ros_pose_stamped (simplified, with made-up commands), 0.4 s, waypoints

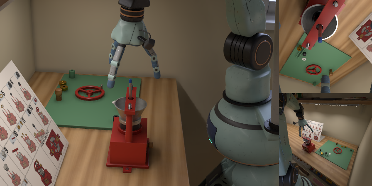R 353 257 261, 5 -4 -100, 100 7 5, 142, tips 0 -82 146, 71 41 147, -70 41 147. Base. Camera 312 1267 692, 0 -90 -44, -100 -3 4
pose: {position: {x: 0.3534, y: 0.2566, z: 0.2611}, orientation: {x: 0.682, y: 0.730, z: 0.004, w: 0.033}}
gripper: {position: 0.1421}
thumb: {thumb_x: 0.0000, thumb_y: -0.0820, thumb_z: 0.1464}
index: {index_x: 0.0711, index_y: 0.0408, index_z: 0.1466}
middle: {middle_x: -0.0703, middle_y: 0.0405, middle_z: 0.1466}
base: {forward: 0.0000, left: 0.0000, turn_left: 0.000}

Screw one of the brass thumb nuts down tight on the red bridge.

pose: {position: {x: 0.3743, y: 0.2248, z: 0.2593}, orientation: {x: 0.656, y: 0.754, z: 0.004, w: 0.030}}
gripper: {position: 0.1216}
thumb: {thumb_x: 0.0000, thumb_y: -0.0691, thumb_z: 0.1463}
index: {index_x: 0.0601, index_y: 0.0349, index_z: 0.1465}
middle: {middle_x: -0.0593, middle_y: 0.0345, middle_z: 0.1465}
base: {forward: 0.0000, left: -0.0001, turn_left: 0.000}
